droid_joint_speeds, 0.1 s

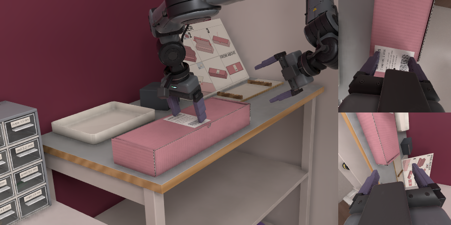R joints 88 36 -142 137 -16 -100 60, 392 -193 151, 87 -12 -48, 47 -7 88, 94. L joints 78 10 -98 62 -60 7 44, 561 -21 86, -1 -35 -94, -99 14 -4, 82. Torso joints 512. Base. Camera -26 971 464, 52 -79 -31, -84 -53 -5

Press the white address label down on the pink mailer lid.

[0.00, 0.00, 0.00, 0.01, 0.00, 0.00, 0.00, 0.00, -0.04, -0.02, -0.02, -0.05, 0.04, -0.01, -0.03, 0.13, -0.001, 0.000, 0.000, 0.00]
